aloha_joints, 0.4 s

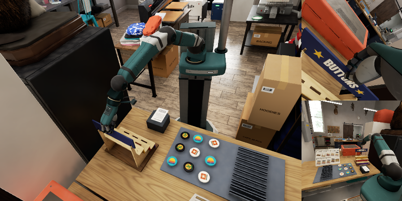R joints 29 52 57 31 -12, 730 -361 1166, 0 -14 -99, 94 -33 5, 2, tips 15 39 124, 23 56 125, 6 56 125. Torso joints 782. Base. Camera 1194 41 1845, -69 -26 -68, -23 96 -13
[0.505, 0.900, 0.998, 0.536, -0.208, 0.02, 0.015, 0.039, 0.124, 0.023, 0.056, 0.125, 0.006, 0.056, 0.125, 0.782, 0.000, 0.000, 0.000]

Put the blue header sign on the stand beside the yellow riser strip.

[0.506, 0.915, 1.016, 0.504, -0.209, 0.00, 0.015, 0.047, 0.121, 0.022, 0.052, 0.123, 0.006, 0.052, 0.123, 0.782, 0.000, 0.000, 0.000]
